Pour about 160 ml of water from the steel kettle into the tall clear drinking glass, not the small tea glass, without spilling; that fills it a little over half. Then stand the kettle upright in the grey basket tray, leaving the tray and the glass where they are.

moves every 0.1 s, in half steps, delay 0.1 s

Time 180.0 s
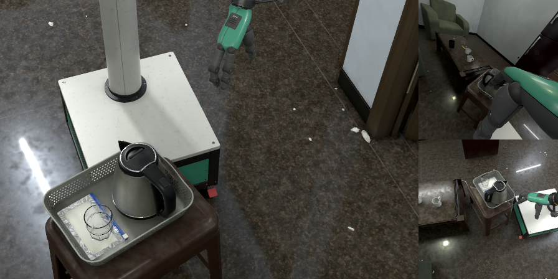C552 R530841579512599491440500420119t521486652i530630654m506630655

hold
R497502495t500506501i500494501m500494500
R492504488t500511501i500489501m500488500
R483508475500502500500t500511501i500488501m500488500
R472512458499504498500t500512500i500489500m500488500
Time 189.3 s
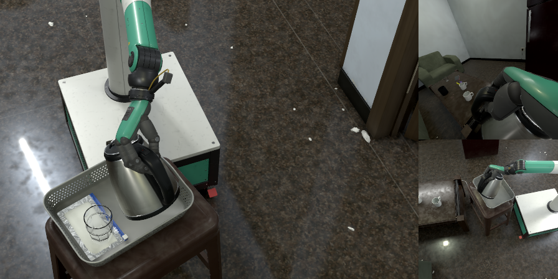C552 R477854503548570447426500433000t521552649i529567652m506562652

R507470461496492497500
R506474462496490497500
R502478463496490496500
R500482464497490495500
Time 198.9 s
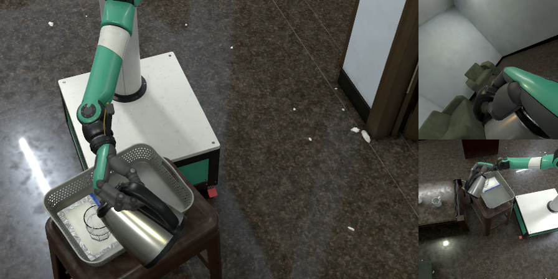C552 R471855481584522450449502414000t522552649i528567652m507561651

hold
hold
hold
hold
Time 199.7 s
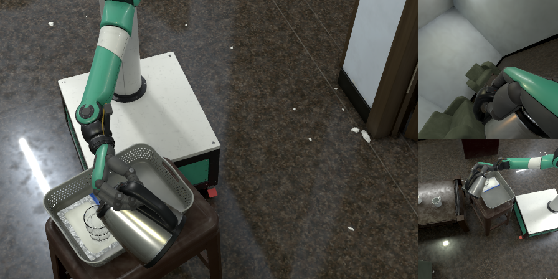C552 R470855482584520450449502414000t522552649i528567652m507561651

hold
R498496501
hold
hold
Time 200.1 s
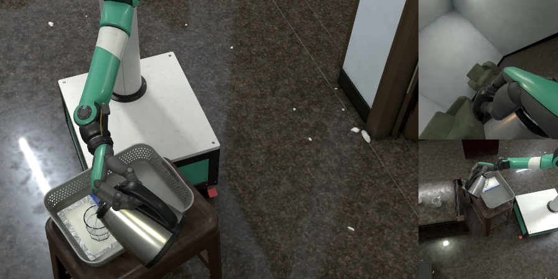C552 R469856482585518451450503414000t523552650i529568653m507561651

hold
hold
hold
hold
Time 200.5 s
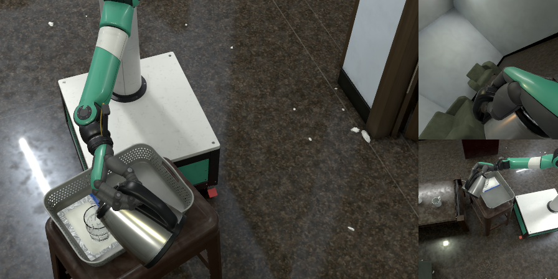C552 R469856482585518451449503414000t523552650i529568653m507561651

hold
hold
hold
hold
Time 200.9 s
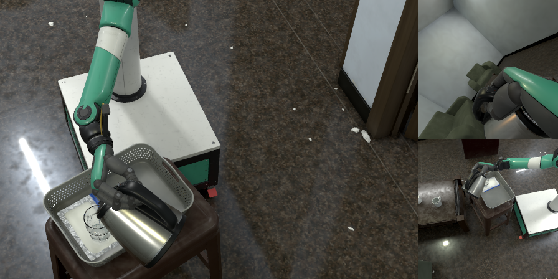C552 R469856482585518451449503414000t523552650i529568653m507561651

hold
hold
hold
hold
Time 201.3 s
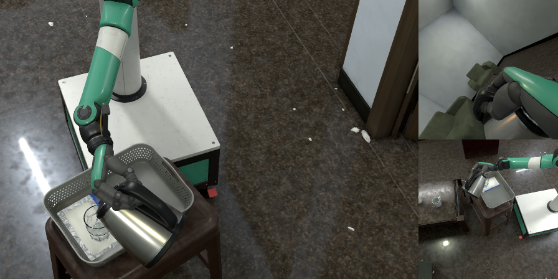C552 R469856482585518451449503414000t523552650i529568653m507561651

hold
hold
hold
R498496501
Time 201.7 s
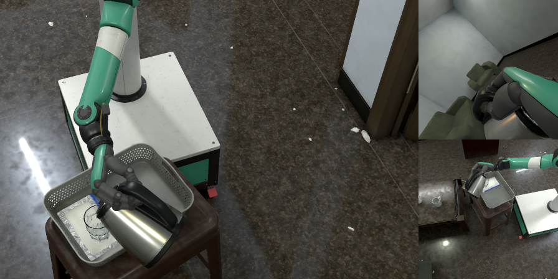C552 R469856482585518451449503414000t523552650i529568653m507561651

R496498502498500496500
R495498503
R496496502498500496500
R498496501
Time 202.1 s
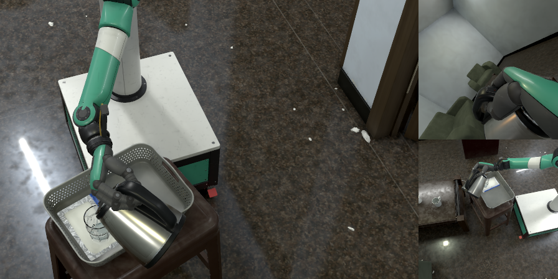C552 R469856482585517451449503414000t523552650i529568653m507561651

Rt506519493i500481492
hold
hold
hold
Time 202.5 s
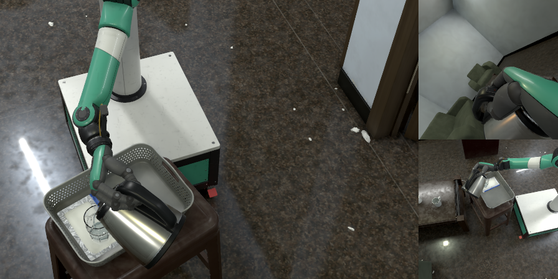C552 R469856482585517451449503414000t523552650i530568653m507561651

hold
hold
hold
hold
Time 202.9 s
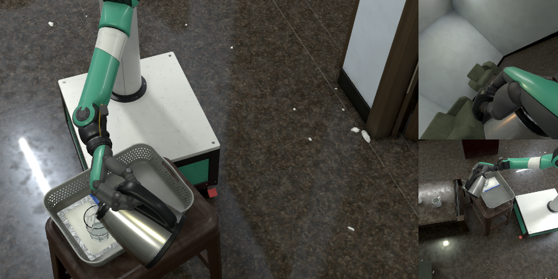C552 R469856482585517451450503414000t523552650i530568653m507561651

hold
hold
hold
hold
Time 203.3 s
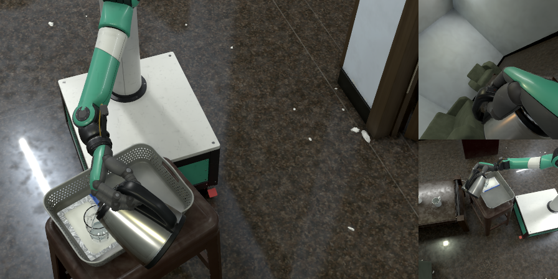C552 R469856482585517451450503414000t523552650i530568653m507561651

hold
hold
hold
hold
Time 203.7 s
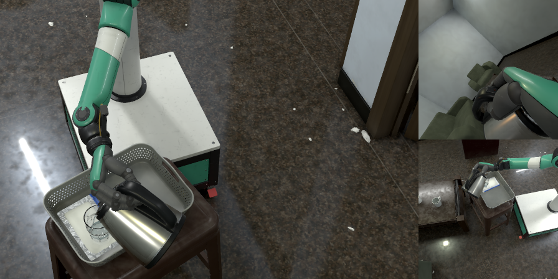C552 R469856482585517451450503414000t523552650i530568653m507561651

hold
hold
hold
hold
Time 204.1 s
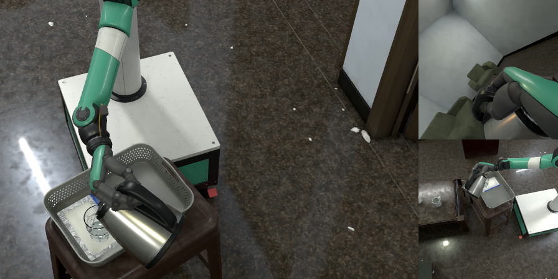C552 R469856482585517451450503414000t523552650i530568653m507561651

hold
hold
Rm500496498
hold
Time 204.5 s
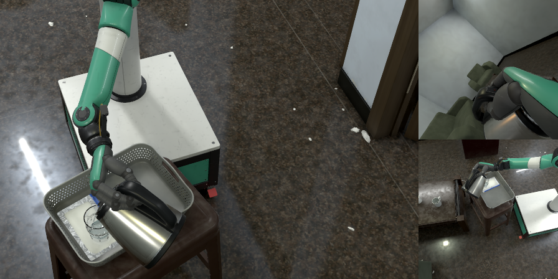C552 R469856482585517451450503414000t523552650i530568652m507561651

hold
hold
hold
hold
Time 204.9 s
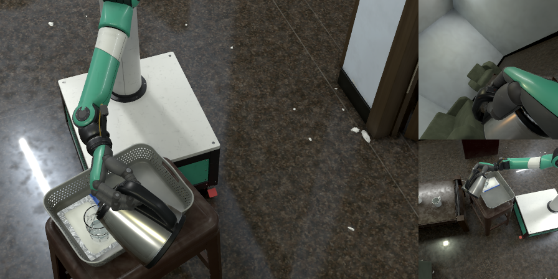C552 R469856482585517451450503414000t523552650i530567652m507560651

hold
hold
hold
hold
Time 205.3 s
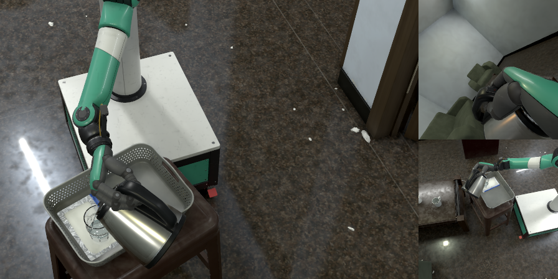C552 R469856482585517451450503414000t523552650i530567652m507560651

hold
hold
hold
hold
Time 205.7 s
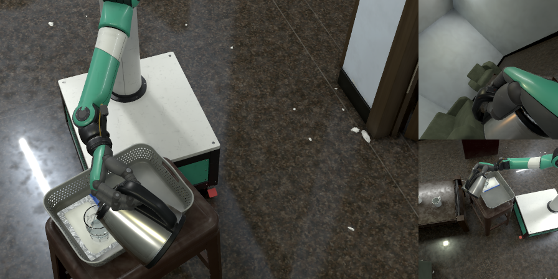C552 R469856482585517451450503414000t523552650i530567652m507560651

hold
hold
hold
hold
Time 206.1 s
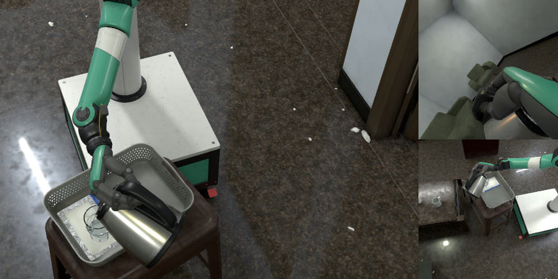C552 R469856482585517451450503414000t523552650i530567652m507560651

hold
hold
hold
hold
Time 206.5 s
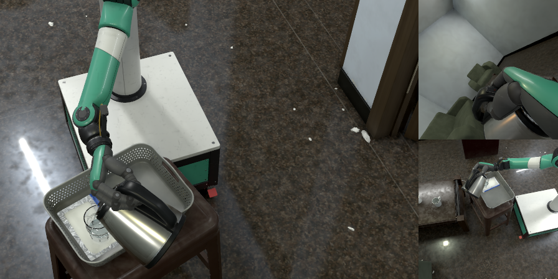C552 R469856482585517451450503414000t523552650i530567652m507560651

hold
Rt506518493m500495497
hold
hold
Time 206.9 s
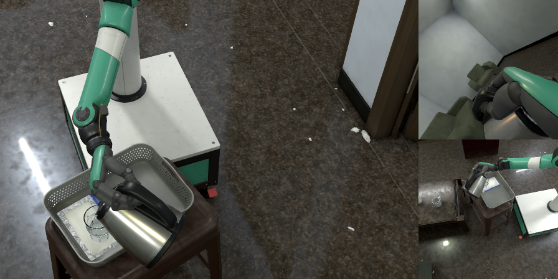C552 R469856482585517451450503414000t523552650i530567652m507560650

hold
hold
hold
hold
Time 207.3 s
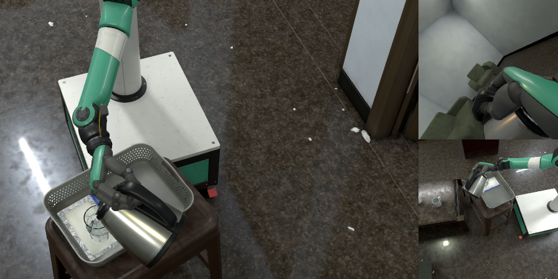C552 R469856482585517451450503414000t523552650i530567652m507559650

hold
hold
hold
hold
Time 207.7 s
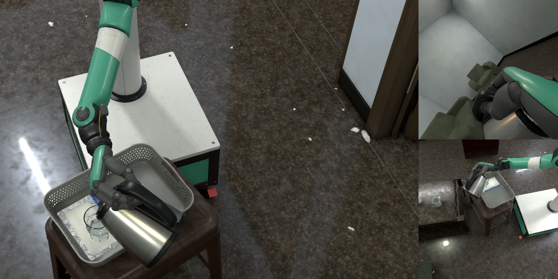C552 R469856482585517451450503414000t523552650i530567652m507559650

R496494502498500496500
R493494504497502495500
R491494504496502493500
R491494504
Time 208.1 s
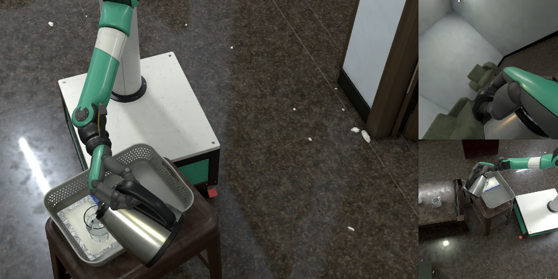C552 R468856483585514450449503414000t523552650i530567652m507559650

R495494503498500496500
hold
hold
R500494500
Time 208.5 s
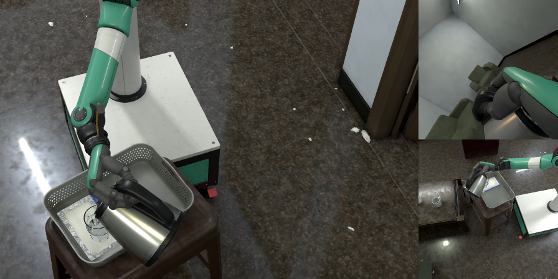C552 R467856483585513450449503414000t523552650i530567652m507559650

hold
hold
hold
hold
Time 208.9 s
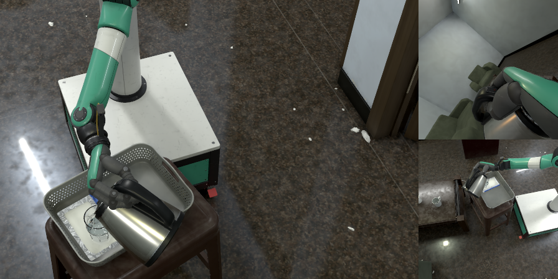C552 R467856483585513450449503414000t523552650i530567652m507559650

R498494501498500496500
hold
R496494502496500497500
R496494502
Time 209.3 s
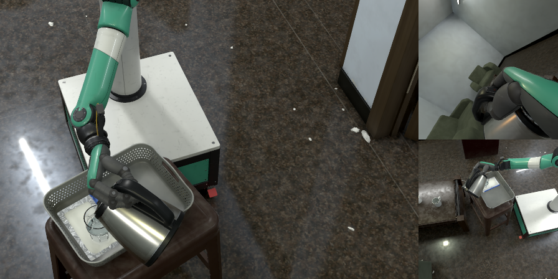C552 R467855483586511450449503414000t523552650i530567652m507559650

hold
hold
hold
hold
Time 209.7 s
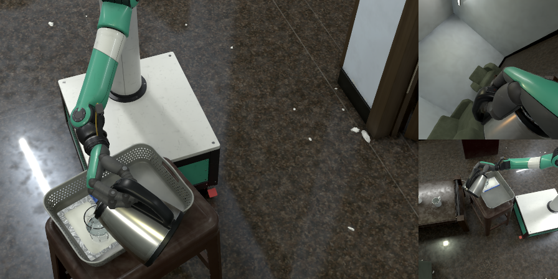C552 R466855484586511449449503414000t523552650i530567652m507559650

R500494500498500496500
hold
hold
hold
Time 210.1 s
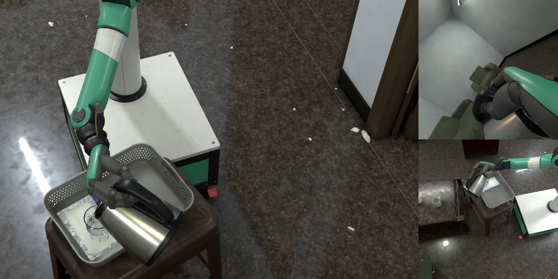C552 R466855483586510449449503414000t523552650i530567652m507559650

hold
hold
hold
hold
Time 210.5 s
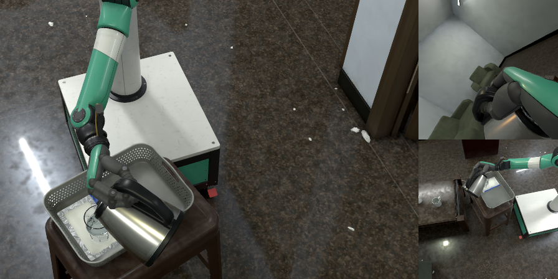C552 R466855483586510449449503414000t523552650i530567652m507559650

hold
hold
hold
hold
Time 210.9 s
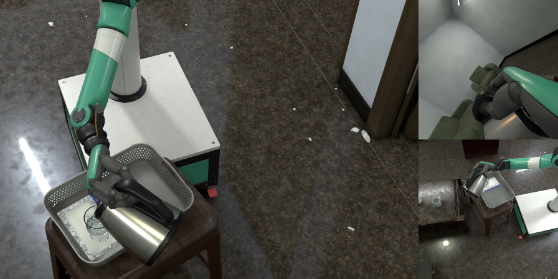C552 R466855483586510449449503414000t524552650i530567652m507559650

hold
hold
R502496499500500500500
R505498497502502504500
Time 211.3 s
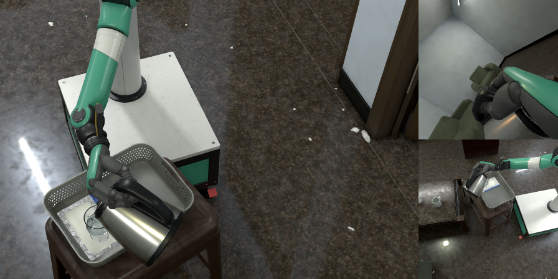C552 R467855483586511449449503414000t523552650i530567652m507559650

R512498496504502507500
R515494495506500513500
R516488492507500514500
R516486492508502516500
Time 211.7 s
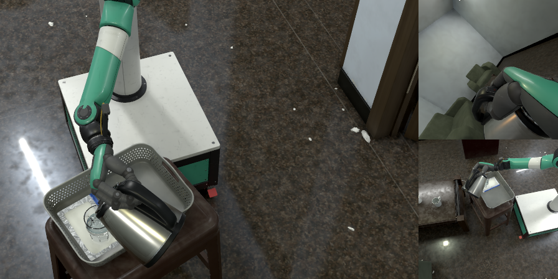C552 R470856482584521450448502415000t523552650i530567652m507559650

R516484492510502515500
R513480494507502514500
R507484496505500511500
R504488498504500507500
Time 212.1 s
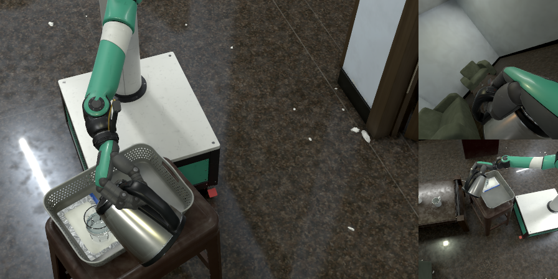C552 R473854481580534451447502415000t523552650i530567652m507559650

hold
hold
hold
hold
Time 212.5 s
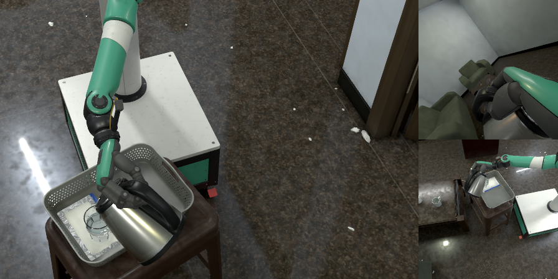C552 R473853480580535451447501415000t523552650i530567652m507559650

hold
hold
hold
hold
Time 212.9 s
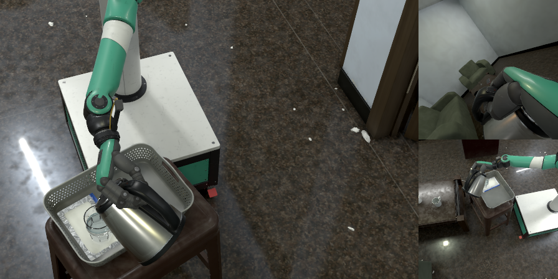C552 R473853480580535451447501415000t523552650i530567652m507559650

Rt504518493m500496497
hold
hold
hold
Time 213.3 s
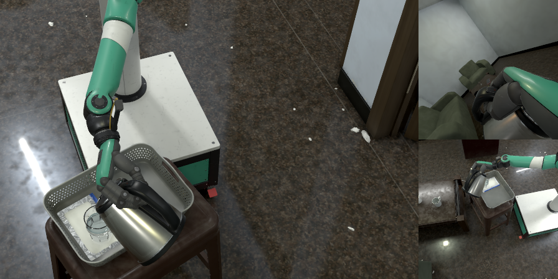C552 R473853480580535451447501415000t523552650i530567652m506559650

hold
hold
hold
hold
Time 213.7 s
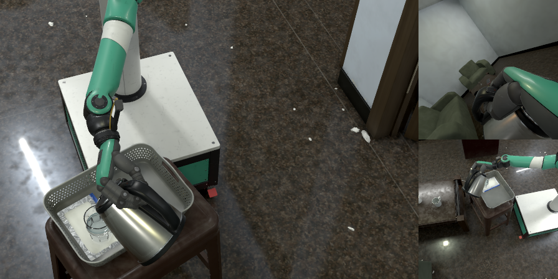C552 R473853480580535451447501415000t523552650i530567652m506559650

hold
hold
hold
hold
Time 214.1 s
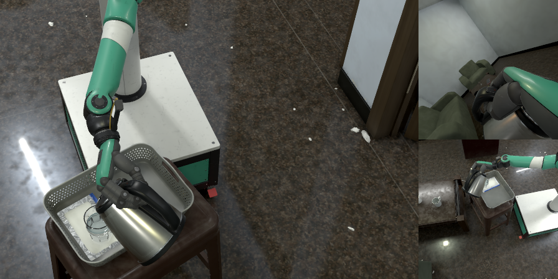C552 R473853480580535451447501415000t523552650i530567652m506559650

hold
hold
hold
hold
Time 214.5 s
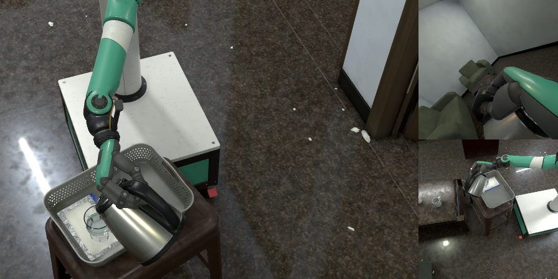C552 R473853480580535451447501415000t523552650i530567652m506559650

hold
hold
hold
hold
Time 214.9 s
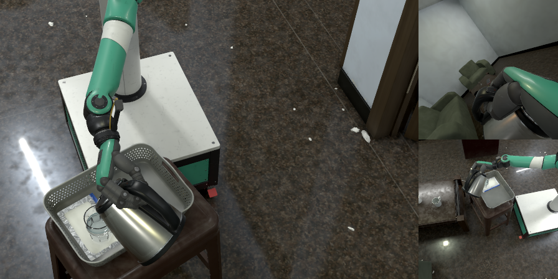C552 R473853480580535451447501415000t523552650i530567652m506559650

hold
hold
hold
hold
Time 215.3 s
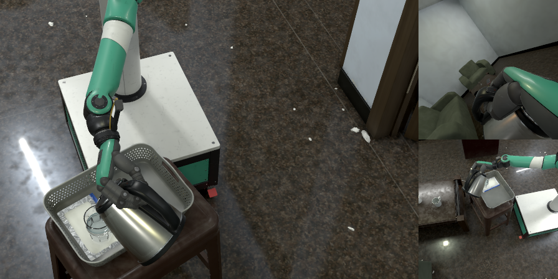C552 R473853480580535451447501415000t523552650i530567652m506559650

hold
hold
hold
hold
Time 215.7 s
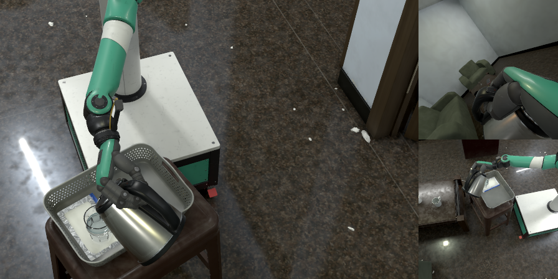C552 R473853480580535451447501415000t523552650i530567652m506559650

hold
hold
hold
hold
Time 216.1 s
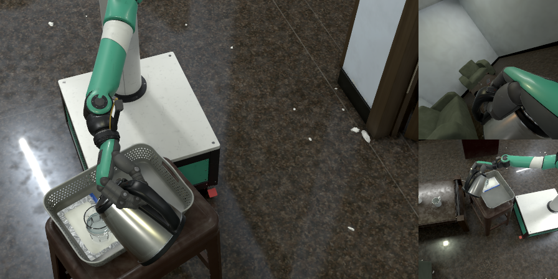C552 R473853480580535451447501415000t523552650i530567652m506559650

hold
hold
hold
hold
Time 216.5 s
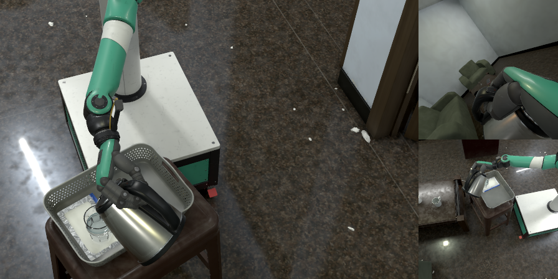C552 R473853480580535451447501415000t523552650i530567652m506559650

hold
hold
hold
hold
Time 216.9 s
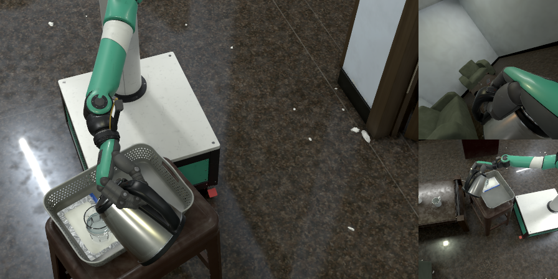C552 R473853480580535451447501415000t523552650i530567652m506559650

hold
hold
hold
hold
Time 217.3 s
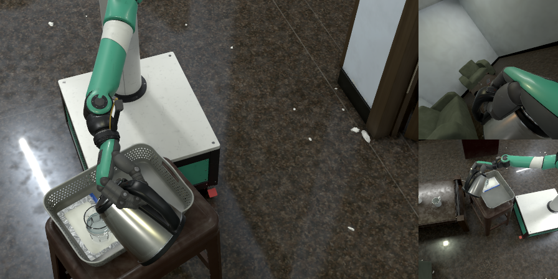C552 R473853480580535451447501415000t523552650i530567652m506559650

hold
hold
hold
hold
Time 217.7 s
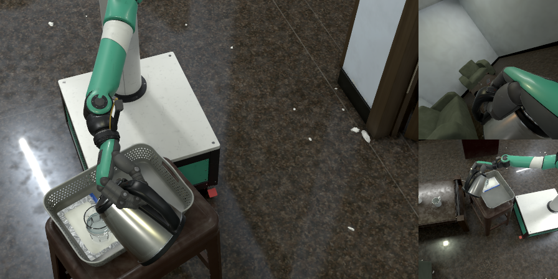C552 R473853480580535451447501415000t523552650i530567652m506559650

hold
hold
hold
hold
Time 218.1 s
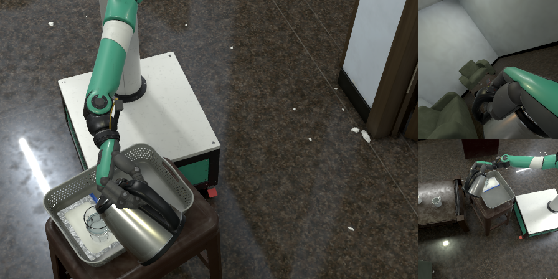C552 R473853480580535451447501415000t523552650i530567652m506559650

hold
hold
hold
hold
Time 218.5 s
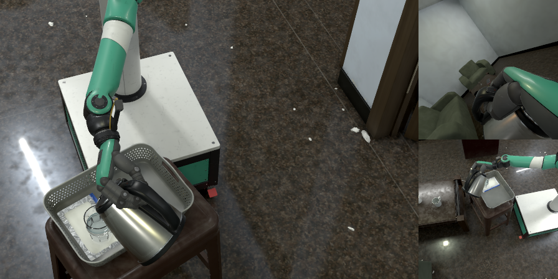C552 R473853480580535451447501415000t523552650i530567652m506559650

hold
R501494502
R502492504501500502500
R503488505502500504500
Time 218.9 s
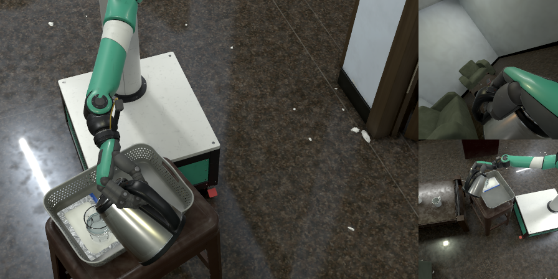C552 R473853481580535451447501415000t523552650i530567652m506559650

R504486507501500506500
R506484513504500507500
R508484516504502507500
R510484520504504509500
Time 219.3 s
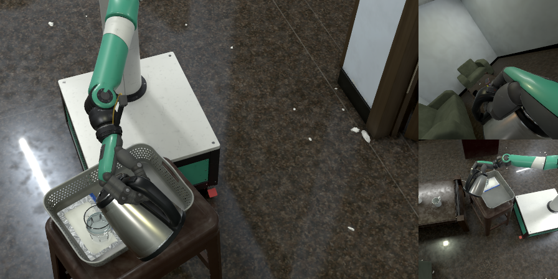C552 R474851483577540451446501416000t523552650i530567652m506559650

R510484520504504509500
R510484524505506511500
R511482526505508511500
R511486530506510513500
